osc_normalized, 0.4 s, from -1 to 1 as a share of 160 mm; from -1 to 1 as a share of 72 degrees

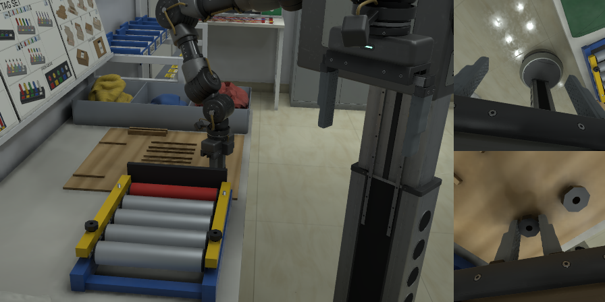R 157 -422 23, 0 0 -100, -97 -24 0, 27. L 564 287 472, 0 0 -100, 0 -100 0, 110. Base. Camera 1097 598 691, -64 -66 -39, -73 68 3

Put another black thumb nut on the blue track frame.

[0.130, -0.002, 0.385, 0.001, 0.000, 0.010, 0.99, 0.000, 0.000, 0.000, 0.000, 0.000, 0.000, -1.00, 0.000, 0.000, 0.000]
